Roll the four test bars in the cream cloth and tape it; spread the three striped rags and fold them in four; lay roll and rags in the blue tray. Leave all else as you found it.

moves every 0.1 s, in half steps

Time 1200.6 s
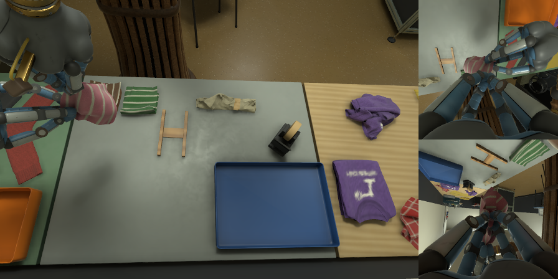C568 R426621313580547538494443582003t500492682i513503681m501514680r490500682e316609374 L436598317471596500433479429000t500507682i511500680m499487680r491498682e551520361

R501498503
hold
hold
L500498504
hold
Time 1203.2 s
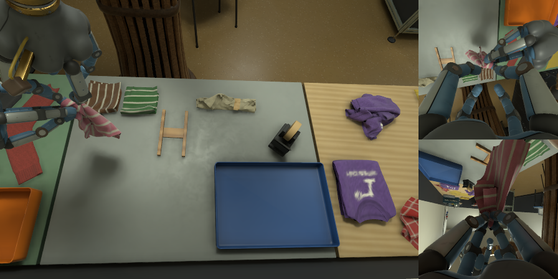C568 R426621313580546538494443582003t500492682i513503681m501514680r490500682e317609373 L436598317471596500433479429049t500534679i535500679m500466678r466500679e551520361

L503490503
L504490502
L506490502
L503490503
hold
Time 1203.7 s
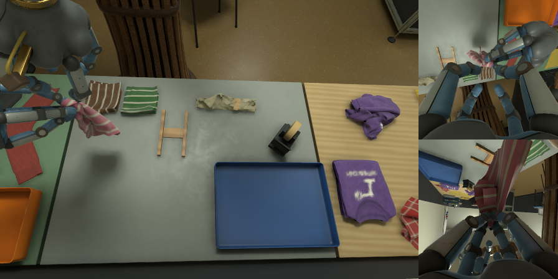C568 R426621313580546538494443582003t500492682i513503681m501514680r490500682e317609373 L437595318471596500433479429049t500534679i535500679m500466678r466500679e552519362

L501498503
hold
hold
hold
hold
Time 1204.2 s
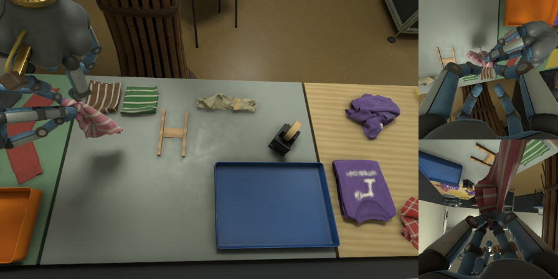C568 R426621313580546538494443582003t500492682i513503681m501514680r490500682e317609373 L437595317471596500433479429049t500534679i535500679m500466678r466500679e552519362

L501500503
hold
hold
hold
hold
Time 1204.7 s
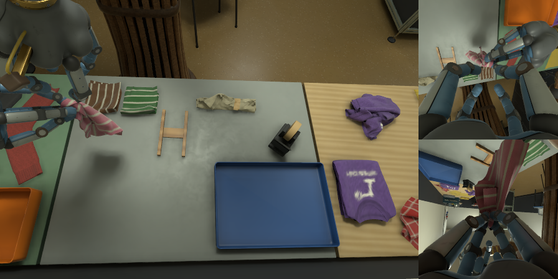C568 R426621313580546538494443582003t500492682i513503681m501514680r490500682e317609373 L437595317471596500433479429049t500534679i535500679m500466678r466500679e552519362

hold
hold
hold
hold
hold
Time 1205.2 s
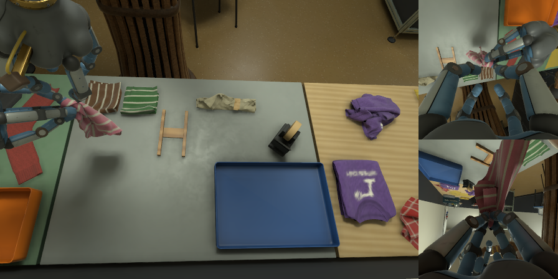C568 R426621313580546538494443582003t500492682i513503681m501514680r490500682e317609373 L437595317471596500433479429049t500534679i535500679m500466678r466500679e552519362

hold
hold
hold
hold
hold
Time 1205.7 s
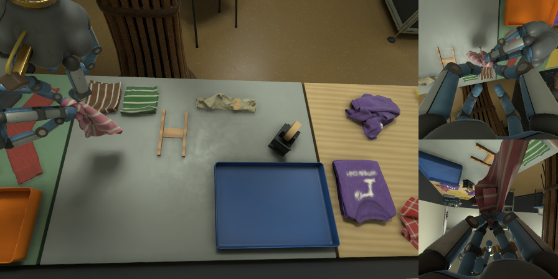C568 R426621313580546538494443582003t500492682i513503681m501514680r490500682e317609373 L437595317471596500433479429049t500534679i535500679m500466678r466500679e552519362

hold
hold
hold
hold
hold
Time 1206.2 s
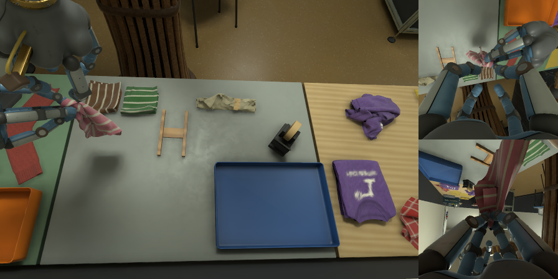C568 R426621313580546538494443582003t500492682i513503681m501514680r490500682e317609373 L437595317471596500433479429049t500534679i535500679m500466678r466500679e552519362

hold
hold
hold
hold
R500498504503506503500 L507498503500496500500
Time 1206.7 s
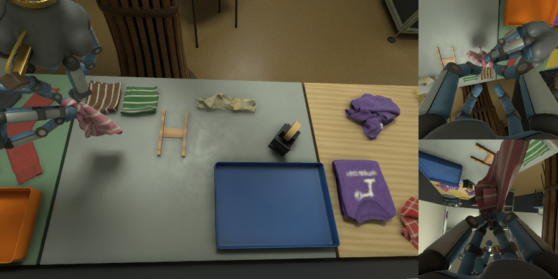C568 R426621313580547538494443582003t500492682i513503681m501514680r490500682e317609373 L437595317471596500433479429049t500534679i535500679m500466678r466500679e552519362

R497496507505512509500 L514498502501492503500e510500506
R494492508506514511500 L520498504503488503500e519502512
R494490508505516513500 L524500506505484504500e522506514
R494492510507520514500 L529500503504482506500e524510514
R494490510508522516500 L531500504504482506500e529508519
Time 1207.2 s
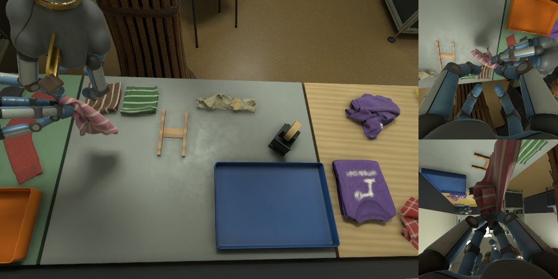C568 R425620314579554528514438577002t500492682i513503681m502514680r490500682e311607377 L444596318467595498444479419049t500534679i535500679m500466678r466500679e558519366

R492488510510524517500 L533500505504480506500e528508520
R492488510511526520500 L533500503506478507500e528508520
R492490510511526520500 L533500503506478507500e528510520
R491488511509526519500 L535502504506478507500e529508523
R493488512509526519500 L535502504507478505500
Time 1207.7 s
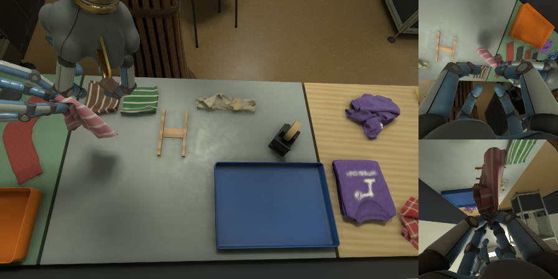C568 R422617316574566515544436564002t500492682i513503681m502514679r490501682e303600379 L452596318462593496463481409049t500534679i535500679m500466678r466500679e567519373

R494488510511526520500 L533500505507478505500
R494490508511526520500 L531500504504478506500
R496490509509524519500m498465474e486456488 L532502502504478506500e524504525
R498490510508522516500e489456485 L529502503504480506500e519502521
R499488508508522516500 L524502504507482505500e518504518
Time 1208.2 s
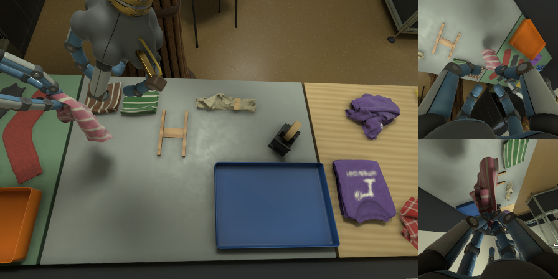C568 R421615317564577506567441545002t500493682i513503681m502514679r490501682e298590377 L461597318459591493484484403049t500534679i535500679m500466678r466500679e575519381

R499490508507520514500 L523502503512480507500e516512513
R501490507505520513500i460497470 L522504500516476509500
R501492507506520511500 L523506501518474510500
R501490507506520511500 L523508503518474510500
R501490507505518513500 L523510503517474511500e516522513
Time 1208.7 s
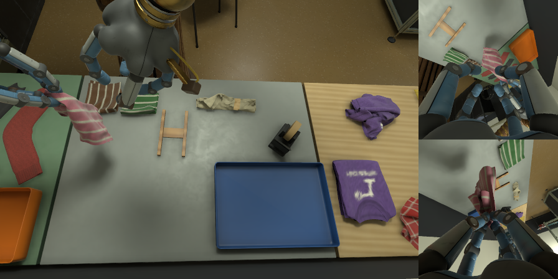C568 R421613318555584499581447527001t500493681i514503681m503514679r490501682e297581374 L466599318452588496507499400049t500534679i535500679m500466678r466500679e580523386

R501490507505518513500 L523512503517474511500e514520512
R503492508506518511500 L523514503518476510500e515526511
R501490507504518510500 L522516500518476510500e515526511
R501490507504518510500 L521518502518476510500e514522512
R501492507506518511500 L520518504516478509500e514526512
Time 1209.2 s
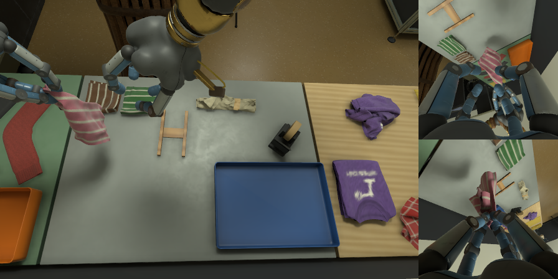C568 R421612319546589495589455511001t500493681i514503681m503514679r490501682e298572370 L472603318445584498528516405049t500534679i535500679m500466678r466500679e585528391

R501492507506518511500 L520518504516478509500e514526512
R502490505504516512500 L519520501516478509500e514526512
R501492507504516512500 L519522501516478509500e511520511
R501492507504516510500 L516522502516478509500
R500492504504516510500 L514520502516478509500
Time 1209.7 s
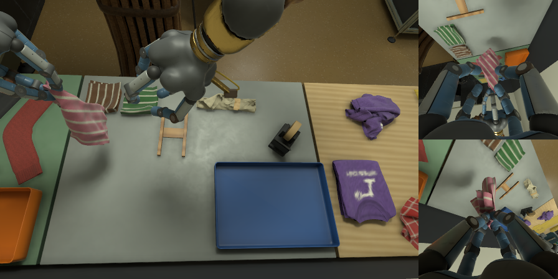C568 R421610320534594493594465493001t500493681i514503681m503514679r490501682e302564365 L477609318438578498546535418049t500534679i535500679m500466678r466500679e589534396

R500492504504518510500 L514520504516478509500
R502494505504518510500 L512522503514478508500
R500494504506516511500i459497470 L509522504514478508500
R500494504506516511500 L507522503516478509500e506516507
R500496506504518510500 L507520503516478509500
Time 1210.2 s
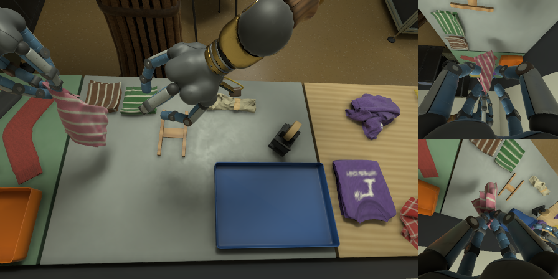C568 R421609321523597493594476476000t500493681i514503682m503513679r490501682e307557360 L480615318432573496558550436049t500534679i535500679m500466678r466500679e592539400

R500496504504518510500e520474484 L506520502516476509500
R500496504504516510500 L500520504516478509500
R498496504501512507500 L499520502518480508500
R498498504501506503500 L497522501524480506500
R498496504502504501500 L497520501526480504500
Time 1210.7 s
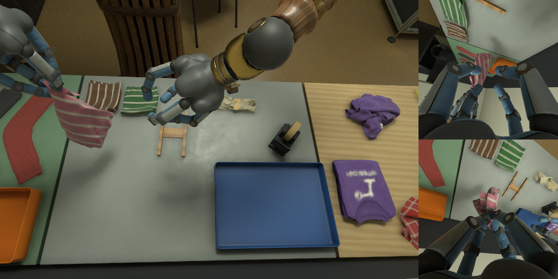C568 R422608322516598494592482465000t500493681i514503682m503513679r490501682e311552357 L481621318428569496565565460049t500534679i535500679m500466678r466500679e593543401

R497496503501506503500 L495522502527480507500
R498496504501506503500 L495524502527480507500e492518484
R500496504501506503500 L495526502529480508500e492516484
R498498504502506501500e506494496 L496526500529480508500e492520484
R498496504502506501500 L495526502530480506500e492522484
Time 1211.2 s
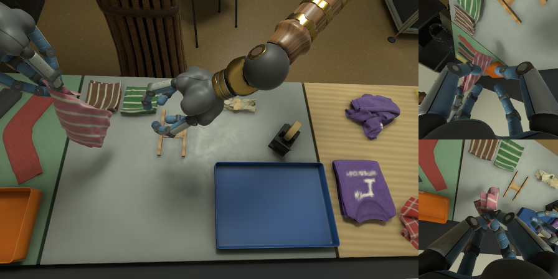C568 R422608322514599494590485460000t500493681i514503682m503513679r490501682e313551356 L480628318424565500564576492049t500534679i535500679m500466678r466500679e592547398

L493526501530480506500e494524484
R498498506501504503500 L493528501527480507500e494534489
R498498506501506503500 L493528501527480507500e497550497
R498498504501506503500 L493526501529478508500e495550496
R498498504501506503500 L492526503527480507500e496544498
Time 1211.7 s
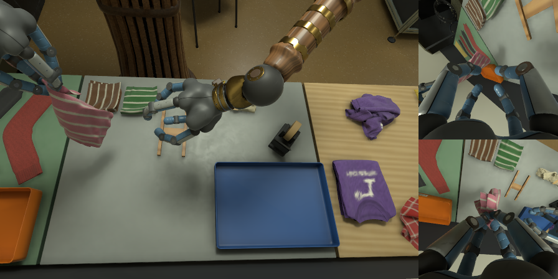C568 R422607322512599495588487455000t500493681i514503682m503513679r490501682e314549356 L478636318419559502557578526049t500534679i535500679m500466678r466500679e591556397

R498498504499506502500 L492528503526482504500e496550500
R498498504500506500500 L492526503526482504500
R497496503502504501500 L493524501526482506500e494542500
R497498503501504503500 L493522501524482506500e494548504
R498498504501504503500 L493522501522484505500
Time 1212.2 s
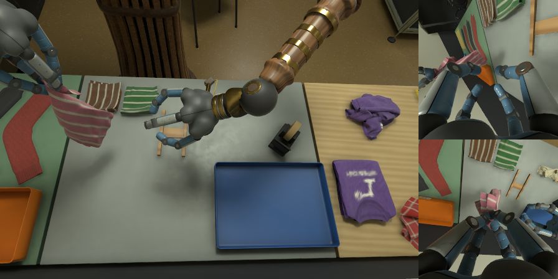C568 R422607322510599495587489451000t500493681i514503682m503513679r490501682e315548355 L477643318416554502547572551049t500534679i535500679m500466678r466500679e591568399

R498498504500504500500 L492520503517486505500
R497498503500504500500 L492518503517488505500e494530500
L493516501516488504500e494536504
R497498501501502503500 L493514501514490504500e494532504
R499498502 L495510502510492502500e494522500
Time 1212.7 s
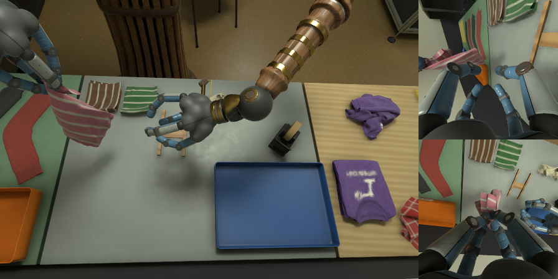C568 R422607323509600495585490449000t500493681i514503682m503513679r490501682e316547355 L475648318414550500537564567049t500534679i535500679m500466678r466500679e590576400

R499498502500502500500 L495508502508494501500
hold
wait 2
R498500504
Rm497466475
hold
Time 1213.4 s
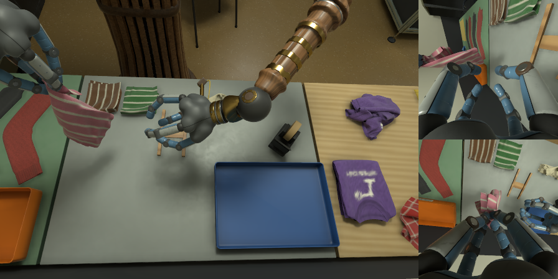C568 R422607323509600495585490448000t500493681i514503682m503513679r490501682e316547354 L475649318413550500535562570049t500534679i535500679m500466678r466500679e590577400

hold
hold
R497498503
R495498502 L495498502
R495498502
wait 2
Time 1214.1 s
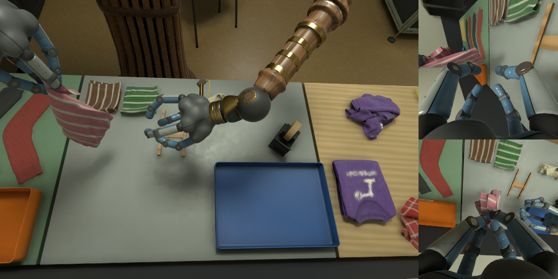C568 R421607323509600495585490448000t500493681i514503682m503513679r490501682e315547355 L475649318413550500535562570049t500534679i535500679m500466678r466500679e590578400

hold
hold
hold
hold
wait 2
L488498508501492503500t500506500i506500500m500494500r494500500
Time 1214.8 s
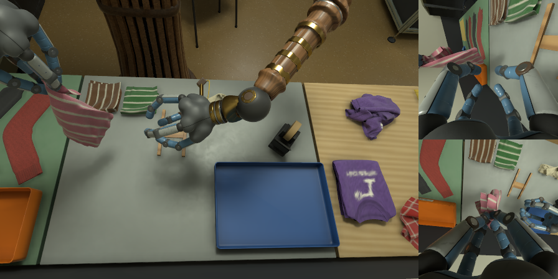C568 R421607323509600495585490448000t500493681i514503682m503513679r490501682e315547355 L475649318413550500535562570049t500534679i535500679m500466678r466500679e590578400

L478500517502486505500t500509500i509500500m500491500r491500500
L468500524501480507500r492500500
L461498525503476508500
L457500530502472510500
L452500532502470512500e508514527
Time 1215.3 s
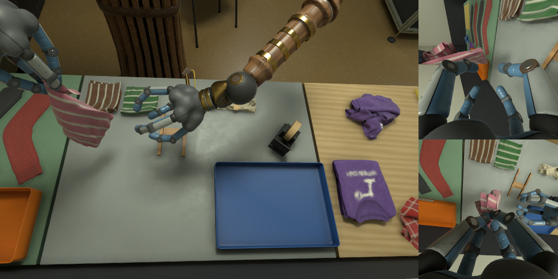C568 R421607323509600495585490448000t500493681i514503682m503513679r490501682e315547355 L466649323412544484516562577067t500543679i544500679m500457678r457500679e592581408

L449500535504468512500
L448500537504468512500
L449500535504468512500
L451498534504470512500
L455498531502472510500
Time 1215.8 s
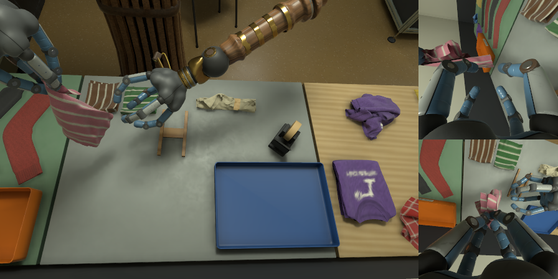C568 R421607323509600495585490448000t500493681i514503682m503513679r490501682e315547355 L454649330415536462489559580067t500543679i544500679m500457678r457500679e593583411

L461500527502476510500
L469500522501482507500
L478500517500486504500
L486500512501492503500
L493500506
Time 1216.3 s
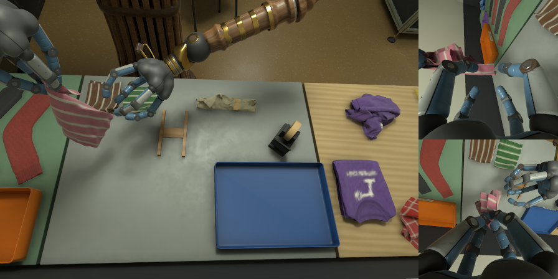C568 R421607323509600495585490448000t500493681i514503682m503513679r490501682e316547355 L446649335421531447470556577067t500543679i544500679m500457678r457500679e590586407

hold
hold
hold
L493502497e493510495
L485504489
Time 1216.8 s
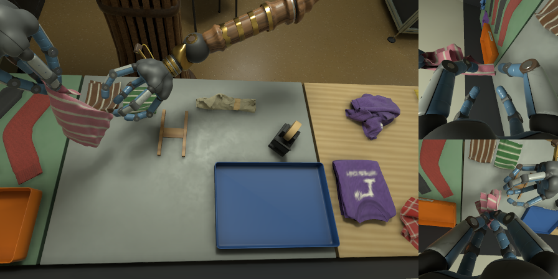C568 R421607323509600495585490448000t500493681i514503682m503513679r490501682e316547355 L445649334421531447470556577067t500543679i544500679m500457678r457500679e590586407

L478506484
L474510478
L472510480
L474510480
L478506484
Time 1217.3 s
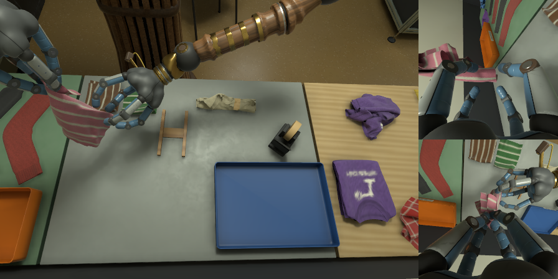C568 R421607322509600495585490448000t500493681i514503682m503513679r490501682e316547355 L438652328421531447470556577067t500543679i544500679m500457678r457500679e584589399

L483504489
hold
L497500501
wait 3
Lt500498500i498500500m500501500r503500500
Lt500496500i495500500m500504500r505500500
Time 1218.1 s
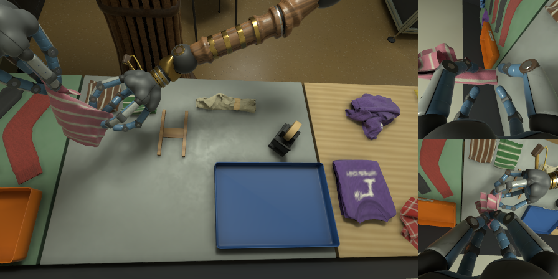C568 R421607323509600495585490448000t500493681i514503682m503513679r490501682e315547355 L437653327421531447470556577066t500542679i543500679m500457678r458500679e583590396

Lt500496500i495500500r505500500
Lt500496500i495500500m500504500r505500500
Lt500496500i495500500m500504500r505500500
Lt500496500i495500500m500504500r505500500
Lt500496500i495500500m500504500r505500500
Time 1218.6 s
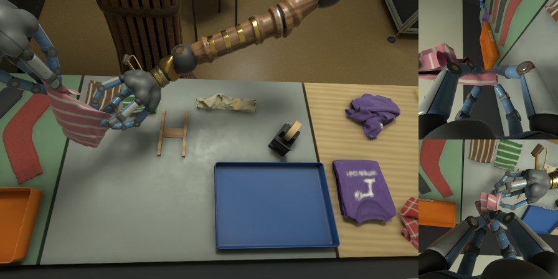C568 R421607323509600495585490448000t500493681i514503682m503513679r490501682e315547355 L437653327421531447470556577053t500536679i535500679m500463678r465500679e583590396

Lt500496500i495500500m500504500r506500500
Lt500496500i495500500m500504500r506500500
Lt500496501i495500500m500504501r506500500
Lt500496501i495500500m500504501r506500500
Lt500495500i494500500m500505500r506500500
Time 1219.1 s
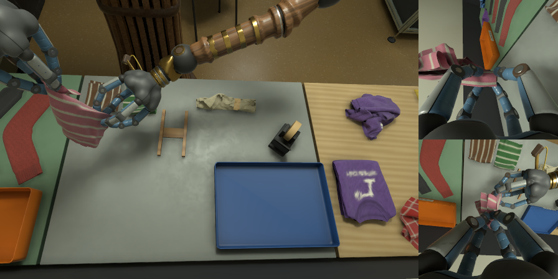C568 R421607323509600495585490448000t500493681i514503682m503513679r490501682e315547355 L437653327421531447470556577042t500530679i529500679m500468679r473500679e583590396

Lt500494500i494500500m500506500r506500500
Lt500494500i494500500m500506500r506500500
Lt500494500i494500500m500506500r506500500
Lt500494499i494500499m500506499r506500499
Lt500494499i494500499m500506499r507500499
